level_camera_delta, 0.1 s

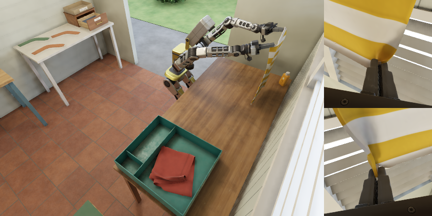R 657 635 1074, 91 -31 -26, 30 10 95, 3. L 803 636 1266, 49 -31 -81, 83 -10 54, 3. Base. Camera 1180, -4 74 67, 100 5 0

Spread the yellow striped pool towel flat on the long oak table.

R510502489500506497498 L513501493497495498497 B500500500
